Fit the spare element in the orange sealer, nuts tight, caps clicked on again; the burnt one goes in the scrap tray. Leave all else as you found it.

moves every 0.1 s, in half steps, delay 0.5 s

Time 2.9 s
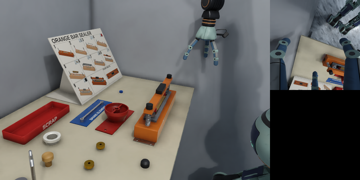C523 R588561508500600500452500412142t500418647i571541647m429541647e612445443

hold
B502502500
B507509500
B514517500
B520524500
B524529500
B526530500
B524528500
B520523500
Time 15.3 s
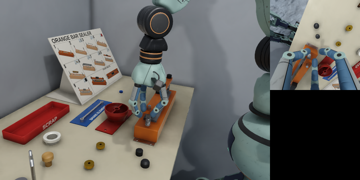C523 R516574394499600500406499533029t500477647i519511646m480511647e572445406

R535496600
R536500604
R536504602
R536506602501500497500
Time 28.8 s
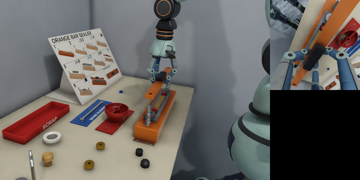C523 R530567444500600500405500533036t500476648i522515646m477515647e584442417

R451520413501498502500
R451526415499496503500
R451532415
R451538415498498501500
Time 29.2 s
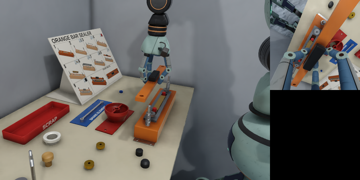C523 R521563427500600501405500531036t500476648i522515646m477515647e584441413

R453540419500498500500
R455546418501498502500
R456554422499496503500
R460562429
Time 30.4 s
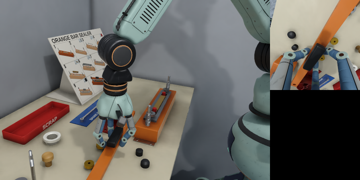C523 R494594377499600503403499526036t500476648i523515646m478515647e547463395

hold
hold
R502500499t500510496i500499500m503494498
R503498497500498500500t500503499m501498500
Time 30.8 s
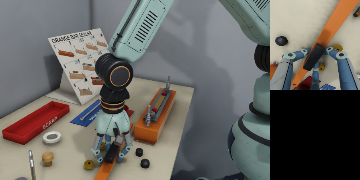C523 R493604376499600503403498526036t500476648i522515646m478515647e541470393

Rt500499500i501500500m499500500
R502494499t500496500i503500500m497501500
R501470502t500495500i505501500m495502500
R501440502t500488498i511504500m490503499
R503420503500502500500t500492498m494501499
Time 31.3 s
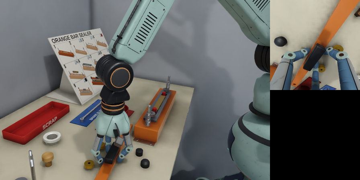C523 R493604376499600503403498526036t500476648i522515646m478516647e540470393

R507410508500508500500t500496499i503501500m498499499
R517422524499520498500i498498500
R528440539499530498500t500501500
R533460546499536498500
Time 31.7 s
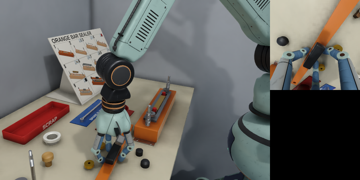C523 R493601376499600503403498525043t500472648i525516647m475517648e542468393

R534468548499538498500
R535474545499536498500
R535478547500536500500
R535482547500538500500
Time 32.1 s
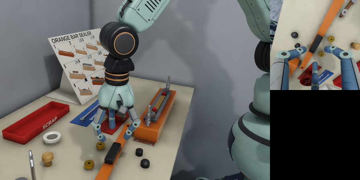C523 R495583378499600503405498532055t500465647i531519647m470518647e553458397

R535484547499538498500
R535486545499536498500
R535488547500536500500
R535490547500538500500
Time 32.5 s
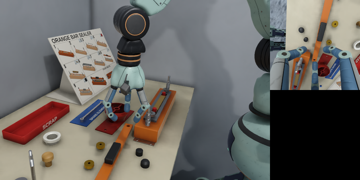C523 R503575388500600502418499557053t500465647i530517647m470517647e562451403

R535494547500538500500
R535500545500536500500
R535506545500536500500
R531522540500532500500
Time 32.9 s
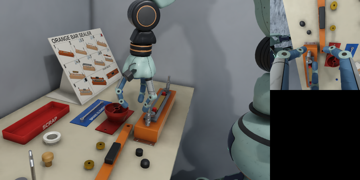C523 R510572399500600501437500578053t500465647i530517647m470517647e570446407

R525538534500526500500
R514562521501516497500
R504576505
R499566498
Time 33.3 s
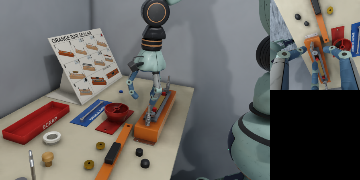C523 R518570409500600500462500592053t500465647i530517647m470517647e577443411

R500542500
R502518499
hold
R500500500
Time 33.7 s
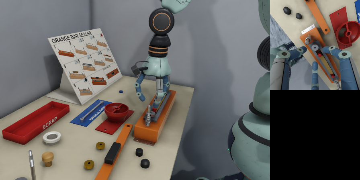C523 R523579417500600499481501598053t500465647i530517647m470517647e573445413

hold
hold
Rt500505500i496498500m504498500
hold
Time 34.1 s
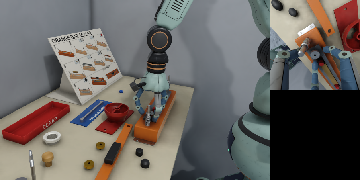C523 R523589417501600500481500598053t500465647i530517647m470517647e564450414

Rt500505500i496497500m504498500
Rt500505500i496497500m504498500
Rt500505500i496497500m504497500
Rt500505500i496498500m504497500
Rt500505500i496498500m504497500
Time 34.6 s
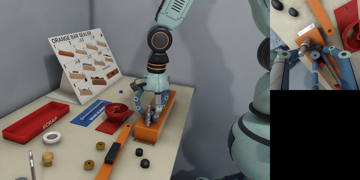C523 R523589417500600500481500598049t500468647i528516647m472516646e564450414

Rt500505500i496498500m504498500
Rt500505500i496498500m504498500
Rt500505500i496498500m504498500
Rt500503500i496498500m504498500
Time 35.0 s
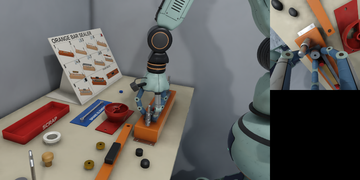C523 R523589417500600500481500598037t500474647i523513647m476514646e564450414

Rt500500499i499500500m504498500
Rm504498500
Rt500504498i496497498m503498498
Rt500511496i488493494m509495494
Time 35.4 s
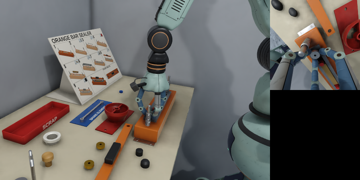C523 R523589417500600500481500598027t500480647i519511647m481511647e564450414

Rt500514495i484490492m514492492
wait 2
R498500501500496500500
R498500501500472500500
R498500501499444503500
R500500500498434501500m514494493
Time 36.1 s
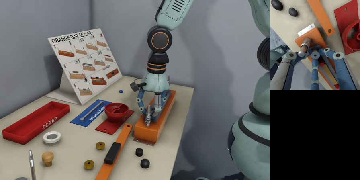C523 R523589417500600500481500598021t500482646i517510646m485509646e564450414

R500500500500432500500i487490493
R500500500500432500500m515495493
R500500500500432500500
R500500500500432500500
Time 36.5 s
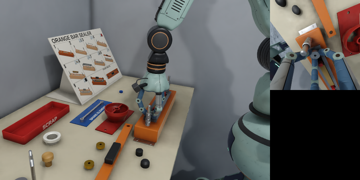C523 R523589417500600500466500594020t500482647i516510646m484508646e564450414

R500500500500436500500
R500500500500462500500
R500500500500486500500
Ri487489492
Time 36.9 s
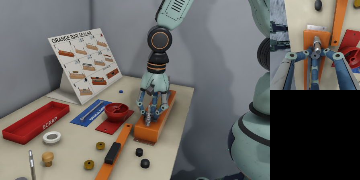C523 R523589417500600499424500565020t500482647i516510646m484508646e564450414

hold
Rt500509496i490491494m511496495
Rt500503499i496497499m504498499
Rt500499500i501501500m499500500
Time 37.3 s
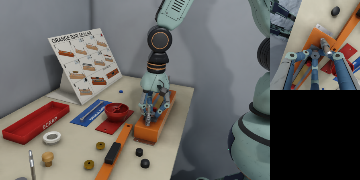C523 R523589417500600500406500533020t500483646i516510646m484509646e564450414

Rt500497500i502502500m497502500
Rt500495500i504502500m496503500
Rt500488500i510505500m490507500
Rt500490500i508503500m493505500
Rt500494500
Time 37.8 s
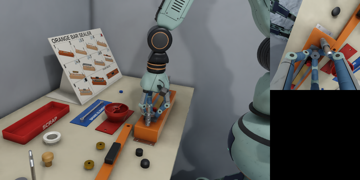C523 R523589417500600500405500533022t500482647i517511647m483509647e564450414

hold
hold
hold
hold
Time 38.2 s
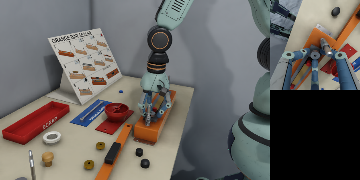C523 R523589417500600500405500533038t500473647i523514647m477513647e564450414

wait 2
R499498498
R491498486
R479500478501502502500
R462502483
R456500501
R482500545
R514500578
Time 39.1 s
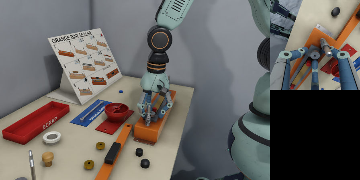C523 R523589416500600500405500533044t500469647i526515647m474515646e565450414

R538500554t500508498
R538500499t500515497
R520500453t500505499
R490500440t500501500
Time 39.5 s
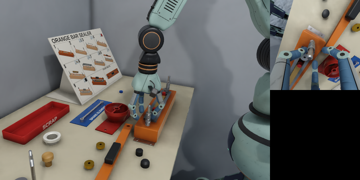C523 R515589415500600500406500533045t500469647i526515647m474515646e561452413

R463500462t500498500
R456500494
R482500545t500499500
R514500578
